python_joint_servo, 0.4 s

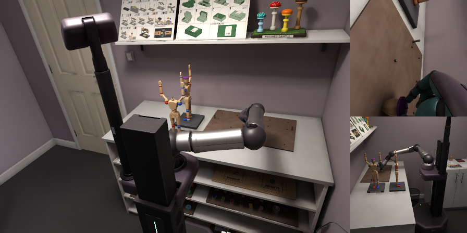R joints 77 82 78 82 -50 36 -89, 624 -265 65, 51 -25 -82, 46 89 1, 9, tips 12 32 125, 14 68 126, 7 44 74, -10 40 66, -21 39 59. Torso joints 645. Base. Camera -644 -399 859, 77 39 -50, 39 -91 -10
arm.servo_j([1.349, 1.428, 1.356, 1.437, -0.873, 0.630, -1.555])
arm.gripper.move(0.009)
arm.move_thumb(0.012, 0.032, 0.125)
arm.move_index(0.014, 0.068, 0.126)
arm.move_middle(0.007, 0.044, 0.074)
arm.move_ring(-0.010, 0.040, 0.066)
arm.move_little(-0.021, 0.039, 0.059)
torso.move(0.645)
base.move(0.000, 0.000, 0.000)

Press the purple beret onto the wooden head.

arm.servo_j([1.344, 1.417, 1.355, 1.434, -0.868, 0.643, -1.547])
arm.gripper.move(0.000)
arm.move_thumb(0.015, 0.039, 0.123)
arm.move_index(0.015, 0.061, 0.124)
arm.move_ring(-0.010, 0.040, 0.064)
arm.move_little(-0.021, 0.039, 0.058)
